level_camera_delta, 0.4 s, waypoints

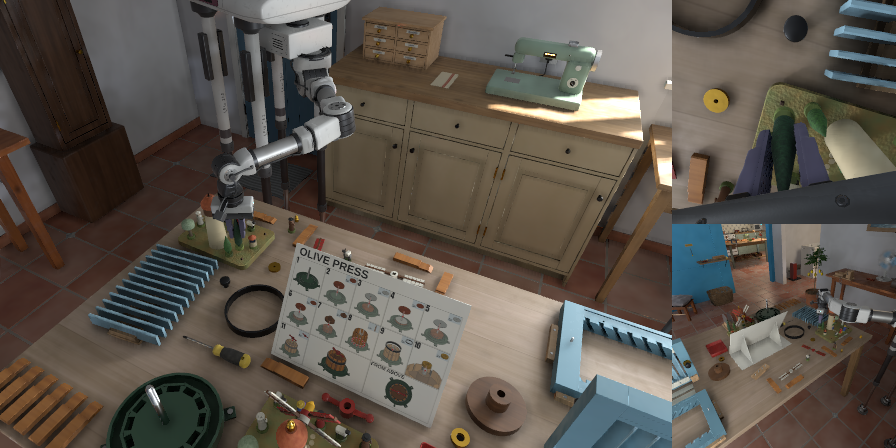R -274 848 959, -1 100 0, -100 -1 -5, 21. Base. Camera 972, 1 64 77, 100 -2 0

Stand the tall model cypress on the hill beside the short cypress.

R502538496500502499498 B500500500
